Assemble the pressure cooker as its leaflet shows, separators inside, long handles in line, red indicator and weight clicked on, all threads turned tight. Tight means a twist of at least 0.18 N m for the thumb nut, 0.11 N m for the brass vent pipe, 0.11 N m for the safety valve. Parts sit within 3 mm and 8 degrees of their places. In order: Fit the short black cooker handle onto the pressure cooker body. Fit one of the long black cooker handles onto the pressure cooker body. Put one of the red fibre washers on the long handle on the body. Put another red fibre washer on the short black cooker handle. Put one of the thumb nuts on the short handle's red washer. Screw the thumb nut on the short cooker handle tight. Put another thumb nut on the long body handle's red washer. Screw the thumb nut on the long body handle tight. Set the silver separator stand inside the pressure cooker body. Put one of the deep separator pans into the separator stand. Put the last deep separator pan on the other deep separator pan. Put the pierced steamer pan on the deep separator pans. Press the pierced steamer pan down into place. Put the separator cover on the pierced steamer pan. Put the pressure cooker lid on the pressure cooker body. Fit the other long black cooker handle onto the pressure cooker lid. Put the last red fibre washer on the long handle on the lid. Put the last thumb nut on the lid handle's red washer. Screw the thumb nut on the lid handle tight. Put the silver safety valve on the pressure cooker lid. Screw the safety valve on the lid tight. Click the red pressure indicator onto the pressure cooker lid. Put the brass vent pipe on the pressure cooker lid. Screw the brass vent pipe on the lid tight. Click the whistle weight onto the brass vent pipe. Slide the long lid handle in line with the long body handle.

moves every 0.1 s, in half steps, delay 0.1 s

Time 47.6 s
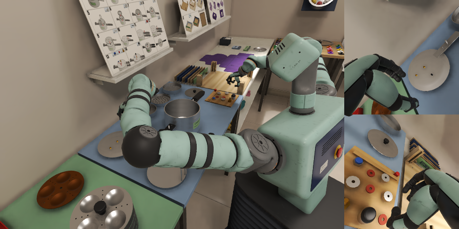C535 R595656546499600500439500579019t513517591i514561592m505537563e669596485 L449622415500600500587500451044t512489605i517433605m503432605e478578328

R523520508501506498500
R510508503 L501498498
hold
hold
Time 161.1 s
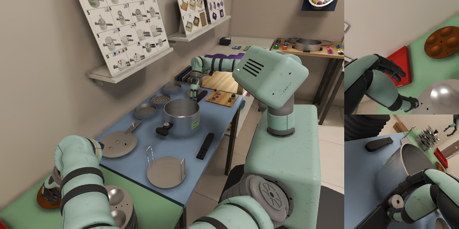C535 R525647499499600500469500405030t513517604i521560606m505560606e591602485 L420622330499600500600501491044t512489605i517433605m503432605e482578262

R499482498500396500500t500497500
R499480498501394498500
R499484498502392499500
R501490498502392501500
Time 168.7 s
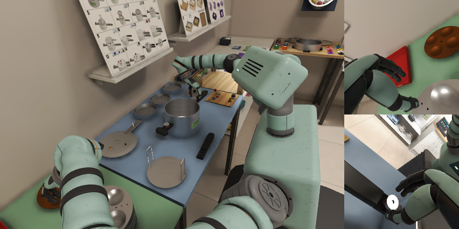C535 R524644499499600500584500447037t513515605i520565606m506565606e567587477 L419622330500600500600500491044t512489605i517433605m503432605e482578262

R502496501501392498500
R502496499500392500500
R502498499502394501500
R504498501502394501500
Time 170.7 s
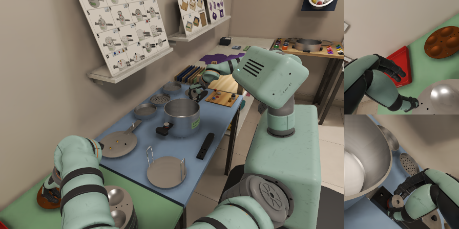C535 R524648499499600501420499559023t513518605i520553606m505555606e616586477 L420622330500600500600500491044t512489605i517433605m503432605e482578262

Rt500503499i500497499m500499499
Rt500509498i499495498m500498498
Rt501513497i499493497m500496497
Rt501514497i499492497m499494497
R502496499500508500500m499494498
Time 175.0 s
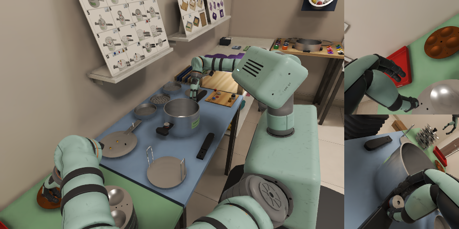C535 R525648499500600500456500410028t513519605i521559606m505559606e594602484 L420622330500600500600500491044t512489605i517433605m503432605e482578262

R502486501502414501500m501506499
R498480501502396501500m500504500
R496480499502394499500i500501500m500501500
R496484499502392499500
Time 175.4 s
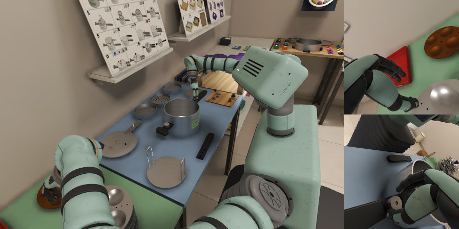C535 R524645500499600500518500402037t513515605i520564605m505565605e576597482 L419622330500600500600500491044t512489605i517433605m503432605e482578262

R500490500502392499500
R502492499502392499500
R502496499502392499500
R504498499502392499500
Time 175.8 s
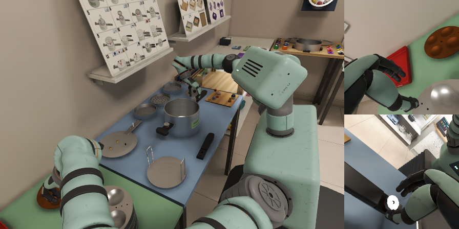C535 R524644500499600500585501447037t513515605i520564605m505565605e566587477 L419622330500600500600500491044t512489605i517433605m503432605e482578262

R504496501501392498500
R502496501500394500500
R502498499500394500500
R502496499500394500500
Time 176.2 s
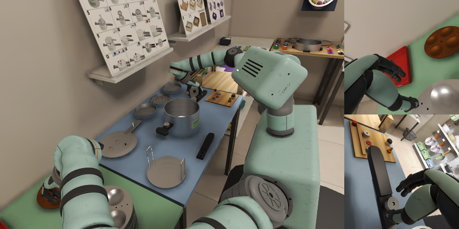C535 R524644500500600500596500527037t513515605i520564605m505565605e572580476 L419622330500600500600500491044t512489605i517433605m503432605e482578262

R502496501502394501500
R502498501499394502500
R502498499499394502500
R502498499499394502500
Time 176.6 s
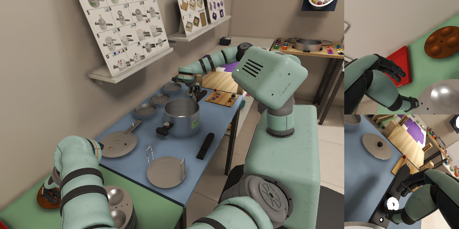C535 R524644500500600500545500589037t513515605i520564605m505565605e587578478 L419622330500600500600500491044t512489605i517433605m503432605e482578262

R502498501499396502500
R502504501499396502500
R504510501499394502500
R504514499498394501500
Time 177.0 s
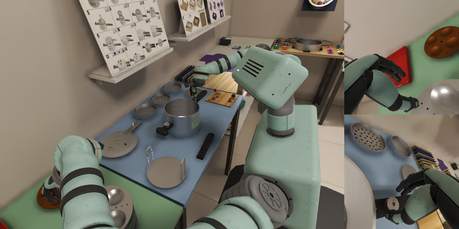C535 R523645500501600500465500594037t513515605i520564605m505565605e607584479 L420622330500600500600500491044t512489605i517433605m503432605e482578262

R504512501498402501500t500503500i500498500m500497500
R503506503499440504500t500505500i500496500m500495500
R501498502499482504500t500505500i500496500
Rt500505500i500496500m500495500
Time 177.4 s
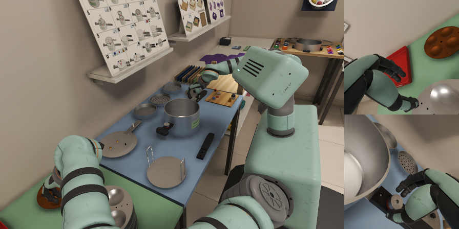C535 R524648500500600500420500559030t513519605i520561605m505561605e615586478 L420622330500600500600500491044t512489605i517433605m503432605e482578262

R502496501t500504500i500496500m500495500
Rt500499500i500496500m500495500
R502498501500500500500t500499500i500496500m500495500
Ri500496500m500495500
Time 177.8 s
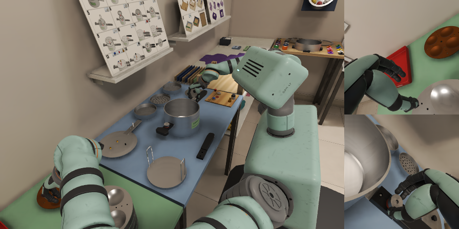C535 R524648500500600500420500560024t513520605i520557605m505556605e615586478 L420622330500600500600500491044t512489605i517433605m503432605e482578262

Ri500496500m500495500
Ri500496500m500501500
Rt500503499i500501500m500499499
Rt500508499i500499500m500497499
Rt500511498i499497499m500494498
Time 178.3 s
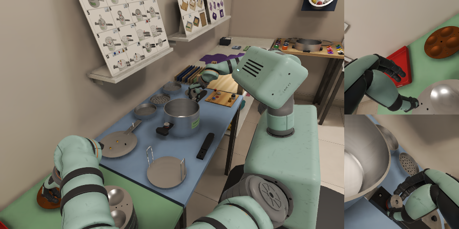C535 R524648500500600500420500560021t513520604i520555605m506554605e615586478 L420622330500600500600500491044t512489605i517433605m503432605e482578262

Rt500506499i499497499m500496499
R502496499500508500500t500506499i499497499
R502498499500546500500t500507498i499496499m499495498
R502500499500586500500t500508498
R501498498500604500500t501509498e420476511
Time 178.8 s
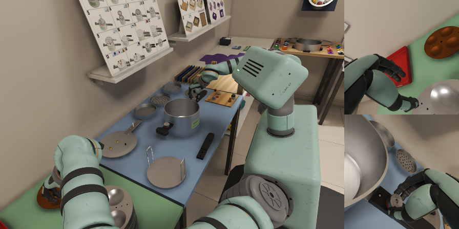C535 R524648500500600500436500577019t512521604i520554605m505552605e610586479 L420622330500600500600500491044t512489605i517433605m503432605e482578262

R499498498501608498500t503510498i500495499
R498498499501608498500t504511498m500496499
R501498498502608499500i499495498m500495498
R501498498502610499500
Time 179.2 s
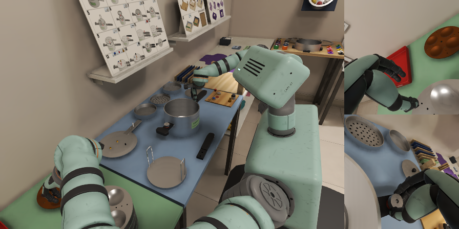C535 R524648500499600500523501597018t511522604i520554605m505552605e591581479 L419622330500600500600500491044t512489605i517433605m503432605e482577262

R501498498501608498500
R501496498501608498500t503511497
R502496499501608498500
R502498499500608500500
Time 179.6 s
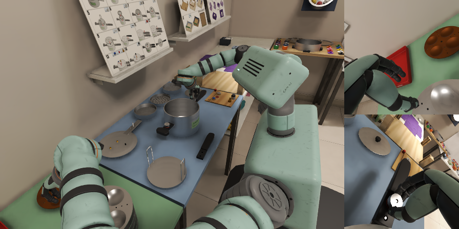C535 R524648500500600500587500549018t512521604i519554605m505551605e574582477 L419622330500600500600500491044t512489605i517433605m503432605e482577262

R502496499500608500500
R504496499500608500500
R504498499500608500500
R502498499498608499500
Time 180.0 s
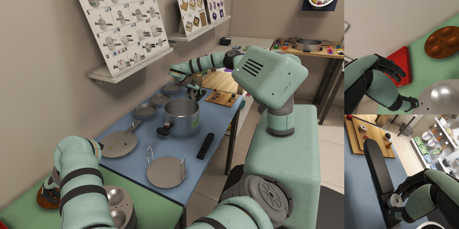C535 R524648500500600500598501479018t512521604i519554605m505551605e566588477 L419622330500600500600500491044t512489605i517433605m503432605e482578262

R502496499498608499500
R504496499500608500500
R504498499500608500500
R507498498498608499500
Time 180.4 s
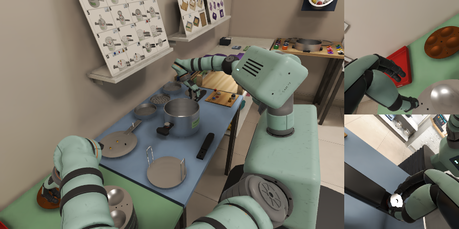C535 R524648500500600501551501414018t512522604i519554605m505551605e571596481 L419622330500600500600500491044t512489605i517433605m503432605e482578262

R507496498498608501500
R504496499499608502500
R502494499499602502500
R503494497498564501500
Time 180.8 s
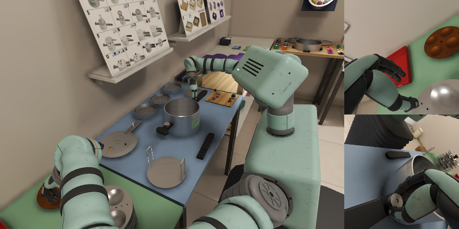C535 R524648500501600501473501404018t512522604i519554605m505551605e591602484 L420622330500600500600500491044t512489605i517433605m503432605e482578262

R503494497498524501500
hold
hold
R501494498499500502500t502508498i500495499m500497499
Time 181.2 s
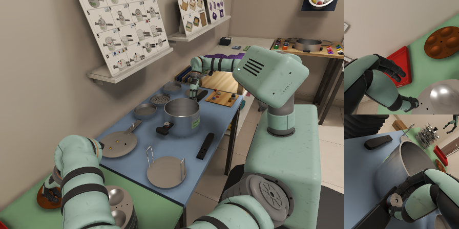C535 R524648500500600500455500411018t513522604i519554605m505551605e594602484 L419622330500600500600500491044t512489605i517433605m503432605e482577262

Rt500503500i500498500m500499500
Rt500499500i500501500m500501500
Rt499499500m500502500
Rt500498500i499502500m500502500
Ri500502500m500503500
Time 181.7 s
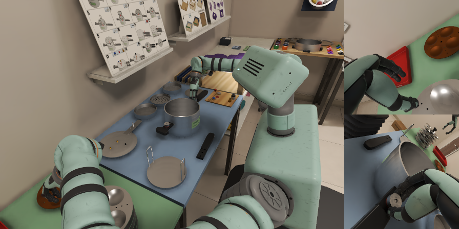C535 R524648500500600500455500411023t512519604i519556605m505553605e594602484 L420622330500600500600500491044t512489605i517433605m503432605e482577262

Rt500498500i500502500m500502500
Rt500499500i500501500
R503496497500492500500t500498500i500502500m500505500
R504492499502454501500t500495500i500506500m500509500
R504484499502414501500t500496500
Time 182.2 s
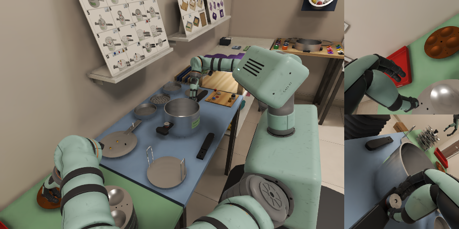C535 R524647500499600500469500405029t512517604i519559605m505558605e590602484 L420622330499600500600501491044t512489605i517433605m503432605e482577262

R501480498500396500500i500505500
R501480498501392498500
R503484497502392499500
R503490497502394501500
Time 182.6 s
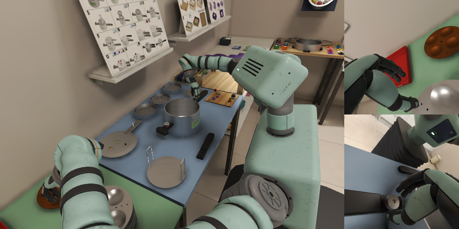C535 R525645500499600500548500412037t512514604i519564605m505564605e572594480 L419622330500600500600500491044t512489605i517433605m503432605e482577262

R503494497502392501500
R504496499502392499500
R504496499502392499500
R502496499501392498500
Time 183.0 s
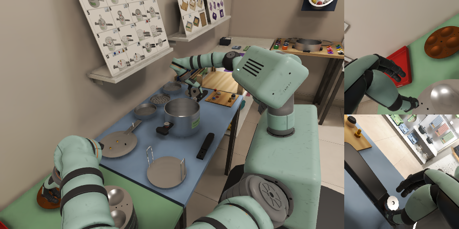C535 R525644500499600500597501475037t512514604i519564605m505564605e567585477 L419622330500600500600500491044t512489605i517433605m503432605e482577262

R502496501501392498500
R502498501502392501500
R502498499500394500500
R502496499500394500500
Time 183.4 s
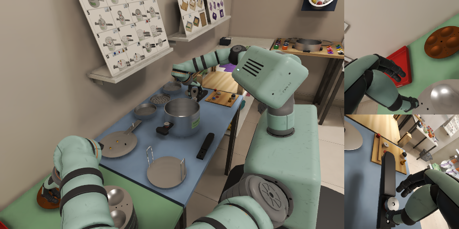C535 R525644500500600500583500555037t512514604i519564605m505564605e575579477 L419622330500600500600500491044t512489605i517433605m503432605e482577262

R502496501499394502500
R502498501499396502500
R502498499500396500500
R502498499499394502500
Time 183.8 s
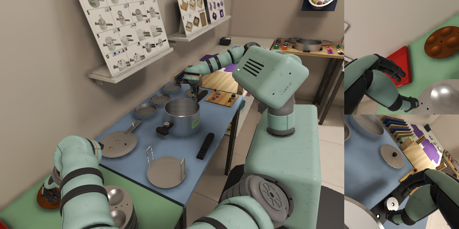C535 R524644500501600500506500600037t512514604i519564605m505564605e593579479 L420622330500600500600500491044t512489605i517433605m503432605e482577262

R502504501499394502500
R502510501499394502500
R502514499498394501500
R504514501498402501500t500503500i501498500m501498500
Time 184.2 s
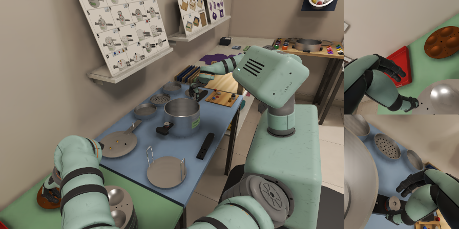C535 R524647500501600501438500578037t512514604i519564605m505564605e611585478 L420622330500600500600500491044t512489605i517433605m503432605e482577262

R503506503499442504500t500506500i501496500m501496500
R503498503499482504500i500496500m500496500
Rt500505500i500496500m500496500
Rt500504500i500496500m500496500
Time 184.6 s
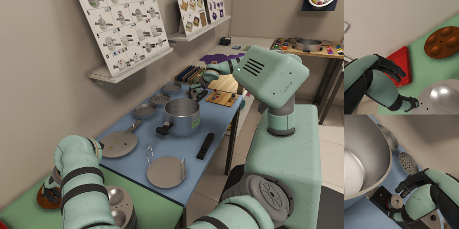C535 R524648500500600501419499559028t512519604i520560605m505560605e616586477 L420622330500600500600500491044t512489605i517433605m503432605e482577262

Rt500499500i500496500m500496500
Ri500496500m500496500
Ri500496500m500496500
Ri500496500m500496500
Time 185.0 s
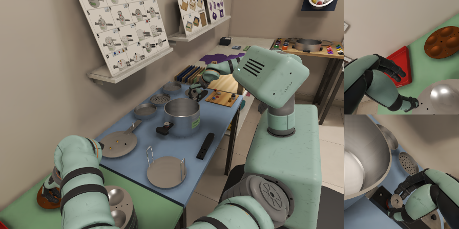C535 R525648500500600500420500560024t512518604i520555605m505554605e616586477 L420622330500600500600500491044t512489605i517433605m503432605e482577262

Ri500496500m500496500
Ri500499500m500495500
Rt501504500i500499500m500499500
Rt501509499i499497499m500498499
Rt501513497i499495498m500496497
R501498498500508500500t501508498i499496499m500496498
R501498498500542500500
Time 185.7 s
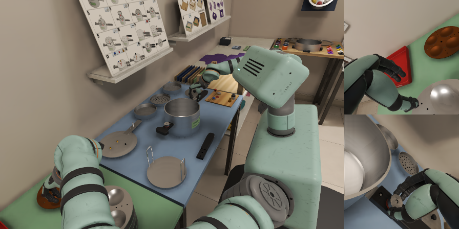C535 R524648500500600500421500562020t512520604i520553605m506553605e615586477 L420622330500600500600500491044t512489605i517433605m503432605e482577262

R501498498500580500500
R501498498500598500500t502508498i499495498e428482511
R501498498501602498500t502510498
R500498500501602498500t502511498i499495498m499495498
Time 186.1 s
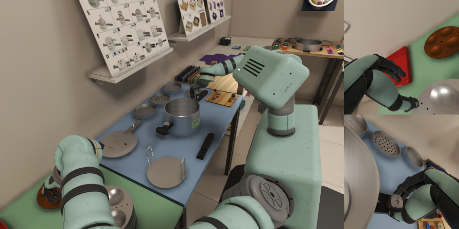C535 R525648500500600499477501597020t512520604i520553605m506553605e603583479 L420622330500600500600500491044t512489605i517433605m503432605e482578262

R500498500502602499500
R501498498502604499500
R501498498501604498500
R501498498500602500500
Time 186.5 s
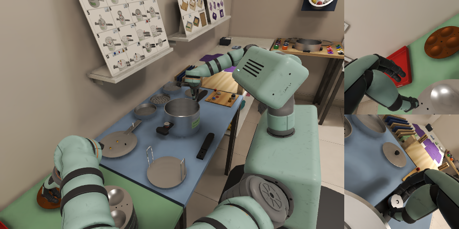C535 R525648500500600500561501580019t511520604i520553605m505552605e584581479 L420622330500600500600500491044t512489605i517433605m503432605e482578262

R501498498500600500500
R501498498501602498500
R502498499501602498500
R502498499500602500500
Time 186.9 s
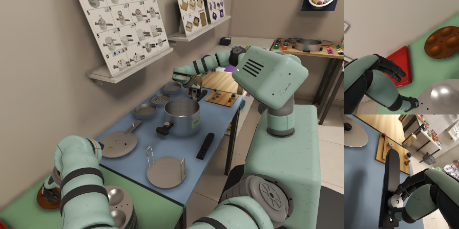C535 R525648500500600500597500524019t511521604i520553605m505553605e571584477 L419622330500600500600500491044t512489605i517433605m503432605e482578262

R502496499500602500500
R502496499500600500500
R502496499500594500500
R502496499500558500500
